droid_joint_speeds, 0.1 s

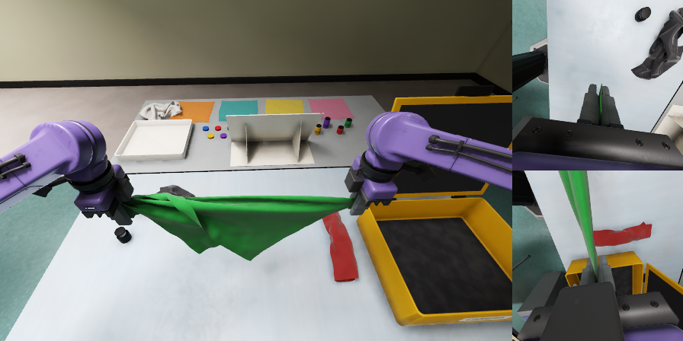R joints 118 47 69 110 -41 -102 -12, 468 -171 351, 1 0 -100, 98 21 1, 7. L joints 169 93 26 131 -37 -129 9, 362 345 351, 1 0 -100, 98 20 1, 7. Torso joints 813. Base. Head 9 46. Camera 130 13 791, 69 10 -72, 15 -99 0

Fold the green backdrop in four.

[-0.12, 0.10, -0.06, 0.20, -0.25, 0.16, 0.03, 1.00, -0.71, 0.22, 0.47, 0.22, -0.33, 0.12, -0.04, 0.97, -0.001, 0.000, 0.000, 0.00, 0.00, 0.00]
